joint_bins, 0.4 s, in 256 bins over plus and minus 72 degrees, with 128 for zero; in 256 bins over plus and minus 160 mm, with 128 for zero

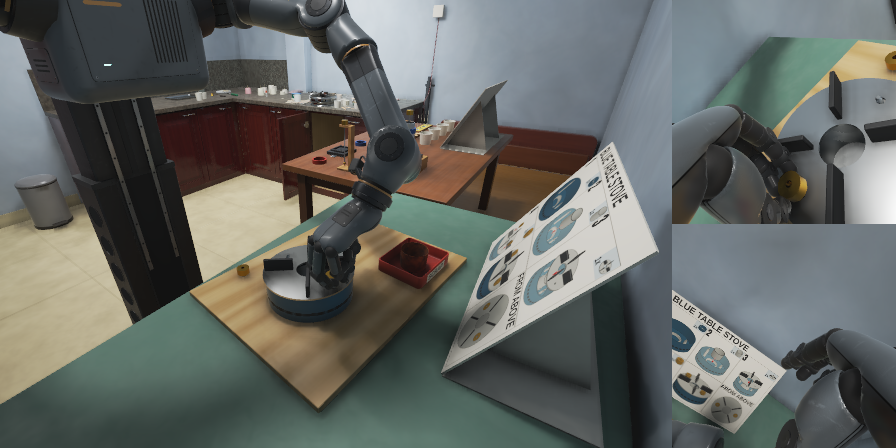R joints 111 35 -66 66 -103 90 -126, 599 68 557, 0 0 -100, 100 0 0, 96, tips 17 -13 122, 29 106 123, 6 107 125, -18 107 121. L joints 82 23 -126 51 -5 50 67, 565 -15 81, 1 1 -100, 35 94 1, 8, tips 6 -36 120, 25 -65 125, 6 -55 122, -14 -43 57. Torso joints 779. Camera 823 -386 424, -50 73 -47, 83 56 -1

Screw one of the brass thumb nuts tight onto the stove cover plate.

128 128 128 128 128 128 128 255 128 128 128 128 128 128 128 128 128 128 128 128 128 128 128 128 128 128 128 74 133 136 130 129 122 128 128 117 130 128 129 133 128
